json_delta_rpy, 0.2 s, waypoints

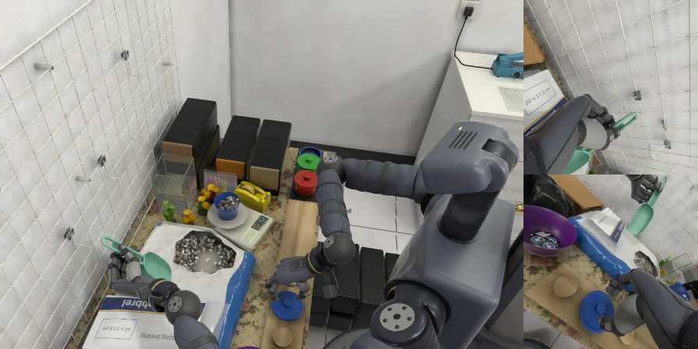R 347 121 70, 0 1 -100, 91 41 0, 44, tips 15 17 124, 24 76 125, 6 77 125, -9 40 66, -21 39 60. L 687 322 252, 78 -61 15, -59 -64 49, 0, tips 19 -40 124, 20 -53 125, 4 -51 126, -12 -50 120, -27 -51 109. Base. Camera 125 691 1044, 36 -65 -67, -86 -50 3

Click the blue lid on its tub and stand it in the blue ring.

{"right": {"position": {"x": 0.2, "y": -0.1, "z": 0.4}, "rotation": {"roll": 0.1, "pitch": 0.0, "yaw": 0.0}, "thumb": {"thumb_x": -0.2, "thumb_y": -0.6, "thumb_z": 0.0}, "index": {"index_x": 0.0, "index_y": -0.7, "index_z": 0.0}, "middle": {"middle_x": 0.0, "middle_y": 0.3, "middle_z": 0.0}, "ring": {"ring_x": -0.3, "ring_y": 0.7, "ring_z": -0.2}, "little": {"little_x": -0.3, "little_y": 0.1, "little_z": -0.5}}, "left": {"position": {"x": 1.6, "y": 1.0, "z": 0.0}, "thumb": {"thumb_x": -3.7, "thumb_y": -28.0, "thumb_z": -14.0}, "index": {"index_x": 0.0, "index_y": 20.0, "index_z": -9.9}, "middle": {"middle_x": 0.3, "middle_y": 7.7, "middle_z": -3.9}, "ring": {"ring_x": 0.5, "ring_y": 2.8, "ring_z": -1.4}, "little": {"little_x": 0.1, "little_y": 0.6, "little_z": -0.3}}, "base": {"forward": -0.1, "left": 0.0, "turn_left": 0.0}}
